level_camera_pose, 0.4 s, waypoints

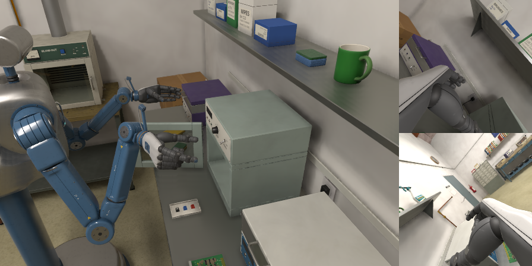R -49 601 880, 99 13 -1, -1 -4 -100, 78, tips 21 -2 177, 21 132 178, 9 62 105, -14 57 94, -31 55 85. L -197 697 1582, 87 6 -49, -49 -8 -87, 136, tips 21 15 175, 30 -148 177, 6 -149 178, -18 -150 173, -40 -147 146. Camera 1051, -2 52 85, 100 4 0
R488650470599513499499496400078t500500500i500500500m500500500r500500500l500500500 L451674646587506451451492413136t500500500i500500500m500500500r500500500l500500500

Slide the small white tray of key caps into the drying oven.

R489659475599512512515469406068t500504500i500498500
